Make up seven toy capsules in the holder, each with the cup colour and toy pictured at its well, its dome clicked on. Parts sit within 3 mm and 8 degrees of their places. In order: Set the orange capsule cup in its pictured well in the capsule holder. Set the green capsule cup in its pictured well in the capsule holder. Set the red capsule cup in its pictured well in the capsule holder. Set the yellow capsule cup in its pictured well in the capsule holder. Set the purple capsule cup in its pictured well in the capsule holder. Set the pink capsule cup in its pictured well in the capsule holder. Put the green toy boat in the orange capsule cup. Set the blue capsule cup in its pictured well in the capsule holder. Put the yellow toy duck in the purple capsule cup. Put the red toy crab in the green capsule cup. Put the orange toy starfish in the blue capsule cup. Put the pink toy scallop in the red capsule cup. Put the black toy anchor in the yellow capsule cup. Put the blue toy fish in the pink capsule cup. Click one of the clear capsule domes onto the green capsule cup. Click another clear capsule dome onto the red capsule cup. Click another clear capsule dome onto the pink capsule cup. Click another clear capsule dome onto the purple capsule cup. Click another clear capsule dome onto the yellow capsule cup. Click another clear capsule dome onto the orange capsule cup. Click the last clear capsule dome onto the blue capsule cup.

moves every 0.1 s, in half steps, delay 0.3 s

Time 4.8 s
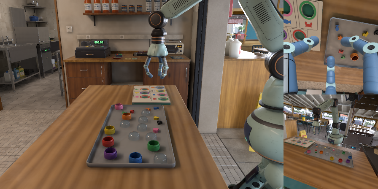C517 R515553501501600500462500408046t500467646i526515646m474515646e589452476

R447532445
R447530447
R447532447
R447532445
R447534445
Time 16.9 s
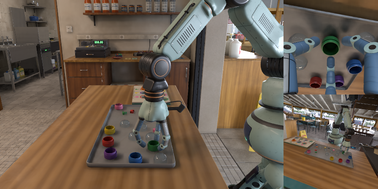C517 R507589404500600500462500407046t500468646i527516646m473516646e567471436

hold
Rt500503501i497498501m503498501
Rt500505500i496498500m504498500
Rt500502499i498499499m502499499
Rt500505498i494497497m506497497
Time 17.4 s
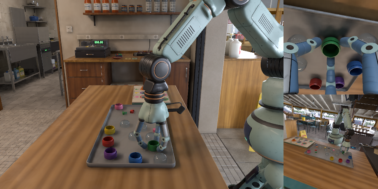C517 R507589404500600500462500407039t500472647i524514647m477513647e567471436

Rt500507497i490494496m510494496
hold
Rm509495497
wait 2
R500484500
R500466502
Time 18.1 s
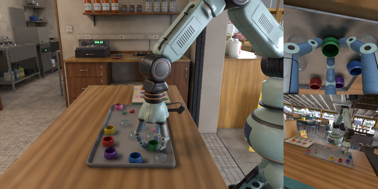C517 R507589404500600500462500407035t500474646i522513646m478513646e567471436

R504444518
R507434540
R513450574
R516474602
R518490614
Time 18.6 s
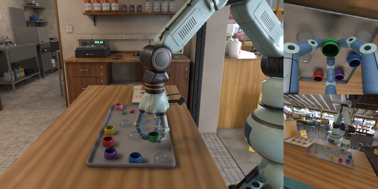C517 R507578408500600500462500407035t500474646i522513646m478513646e572465439

R520496618
R520500618
R520500616
R520500618
R520500616
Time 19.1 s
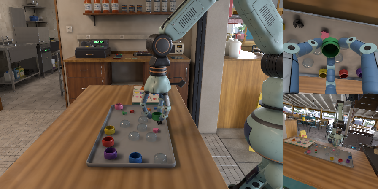C517 R512575438500600499462499407035t500474646i522513646m478513646e579457454

R520502616
R518500616
R520500618
R520500618
R518500616
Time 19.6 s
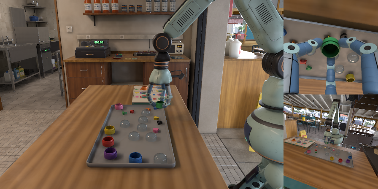C517 R518575470500600499462499407035t500474646i522513646m478513646e583454467

R518500616
R518500616
R520504616
R518512612
R516522598
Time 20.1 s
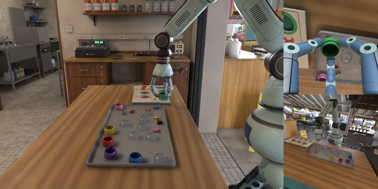C517 R523575502500600499462499407035t500474646i522513646m478513646e585455479

R511530564
R505530530
R500520510
R500510502
R500504500
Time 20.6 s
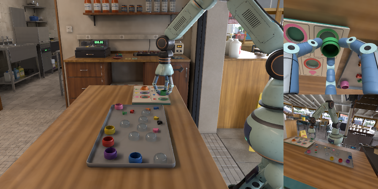C517 R527580522500600498462499407035t500473646i522513646m478513646e583460488

R500502500502500500500
hold
hold
R498508500
R498516500
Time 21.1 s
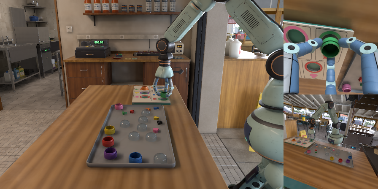C517 R527582523500600500462500407035t500474646i522513646m478513646e582461489

R498520500i492494497m508494497
R500520500t500505498i494496497m506496497
R500512500t500502499i498499499m502499499
R500504500t500499500i501501500m499501500
Rt500497500i503502500m497502500
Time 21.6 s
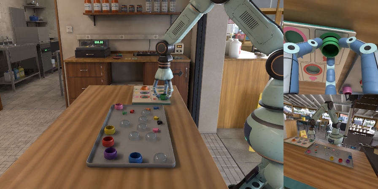C517 R526586523500600500462500407035t500473646i522513646m478512646e580462490

Rt500496500i503502500m497502500
hold
Rt500499500
hold
hold
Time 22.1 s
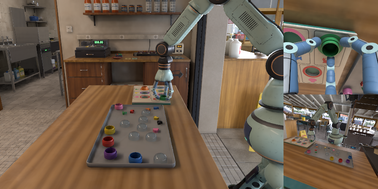C517 R526587523500600500462500407044t500469646i526515646m475515646e580463491

hold
R500484500
R498466496t500498500i503502500m497502500
R490450476t500497500
R477446452500498500500m497502500
R461462425500492500500
R448482403498488500500
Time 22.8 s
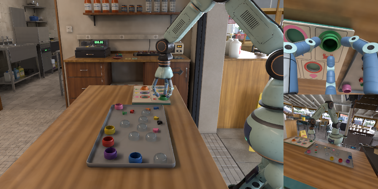C517 R525580521500600500462500407048t500468646i528516646m473516646e582460488

R442496393498484500500i501500500
R442500391500480500500
R444500391500480500500
R444500393498480500500
R444500391498478500500
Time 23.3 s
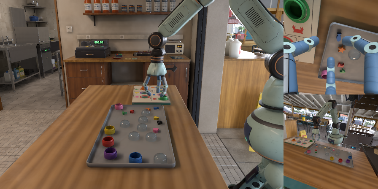C517 R512575496500600500474500403051t500466646i529517646m471517646e579459477

R444500393498480502500
R444500393498480502500
R444500393498480500500
R444500393498480500500
R444500393498480502500
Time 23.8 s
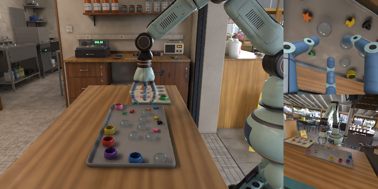C517 R497575467500600500493500400051t500466646i529517646m471517646e570464465

R444500393500478502500
R442502393500478500500
R442502393498480500500
R444504393498480502500
R448512399498482502500
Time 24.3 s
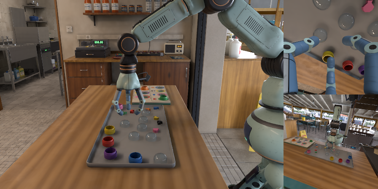C517 R482574437501600501512501401051t500466646i529517646m471517646e560476451

R452524411500484502500
R467532441500490502500
R483532470498494502500
R494520492
R498510500
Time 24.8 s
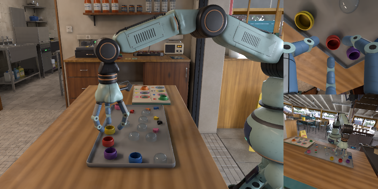C517 R469579413500600501527501404051t500466646i529517646m471517646e550498438

R500504500500500500500
hold
hold
hold
R500514500
